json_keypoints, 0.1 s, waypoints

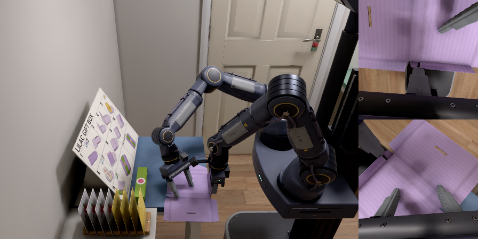R 488 122 17, -35 36 -87, 71 71 0, 69. L 374 134 26, 2 0 -100, -2 -100 -1, 0. Base. Camera 531 929 880, -2 -83 -56, -100 2 1
{"right": {"points": [529.9, 79.6, 120.4, 456.0, 90.9, 16.5, 519.3, 154.0, 16.7]}, "left": {"points": [372.4, 133.6, 145.9, 374.0, 124.1, 25.9, 374.4, 144.1, 26.0]}, "base": [0.0, 0.0, 0.000]}

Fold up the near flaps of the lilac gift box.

{"right": {"points": [527.7, 80.0, 116.2, 453.2, 90.7, 12.5, 517.2, 154.0, 12.1]}, "left": {"points": [393.4, 132.0, 144.1, 394.2, 122.4, 24.1, 394.6, 142.4, 24.2]}, "base": [-0.1, -0.3, 0.000]}
